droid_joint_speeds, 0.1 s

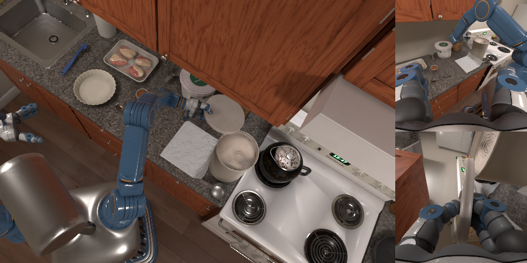R joints 2 50 -36 90 102 -79 134, 389 -580 330, -44 -89 -13, -7 18 -98, 0, tips 0 -10 114, 15 11 115, -16 10 115. L joints 15 1 -1 124 57 76 -28, 361 111 506, 13 -96 -25, -98 -16 14, 115, tips 0 72 116, 15 -71 117, -15 -71 117. Torso joints 395. Camera -145 -278 1534, 34 -18 -92, -20 -97 11

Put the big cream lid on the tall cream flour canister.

[-0.02, -0.12, -0.17, 0.53, 0.00, -0.08, 0.77, 1.00, 0.000, 0.000, 0.000, 0.000, 0.000, 0.000, 0.002, -0.013, -0.010, 0.01, 0.00, -0.01, 0.00, 0.00, 0.01, -0.01, 0.00, 0.000, 0.000, 0.000, 0.000, 0.000, 0.000, 0.000, 0.000, 0.000, 0.000]
